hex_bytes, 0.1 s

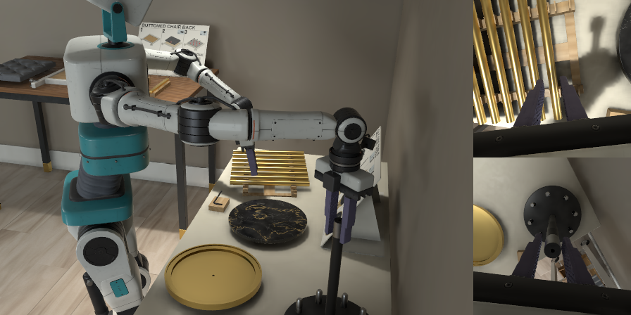R 229 638 978, 0 100 1, 57 0 -82, 36. L 68 846 1721, 19 98 10, -4 11 -99, 29. Base. Camera 930, 0 42 91, 100 0 0

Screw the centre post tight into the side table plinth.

8078038018057FB579B78800800800800800800C59800800800
